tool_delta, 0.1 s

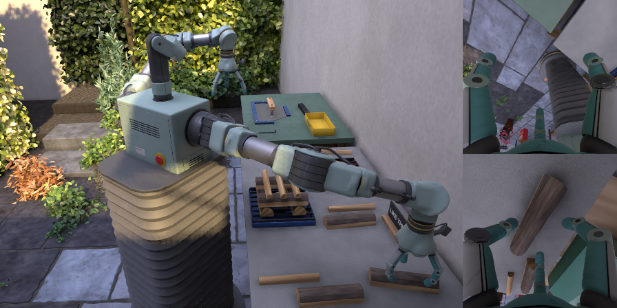R 443 715 671, 0 100 -1, -21 -1 -98, 81, tips 0 -48 146, 42 24 147, -42 24 147. L -31 472 1575, 0 100 0, 91 0 -40, 142, tips 0 82 147, 71 -41 147, -71 -41 147. Base. Camera 1624, -2 46 89, 100 4 0

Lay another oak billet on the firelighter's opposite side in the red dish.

R496496525500500500499t500500500i500500500m500500500 L500500500 B500500500
